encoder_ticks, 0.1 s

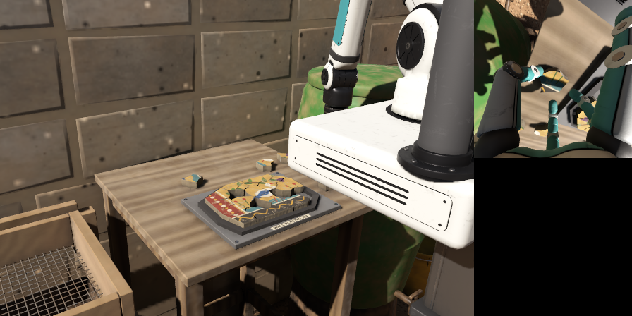R joints 25 36 129 0 15 -88, 406 -164 47, 0 0 -100, 46 89 0, 63, tips 0 -40 147, 113 -37 129, 23 32 147, -23 32 147, -109 -35 133. Torso joints 790. Base. Camera -282 618 488, 76 -53 -37, -57 -82 1
2337,2459,3513,2043,2219,1050,63,0,-40,147,113,-37,129,23,32,147,-23,32,147,-109,-35,133,790,0,0,2048

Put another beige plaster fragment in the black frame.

2336,2494,3501,2041,2197,1052,63,0,-40,147,112,-37,129,23,32,147,-24,31,147,-112,-36,129,790,0,0,2048
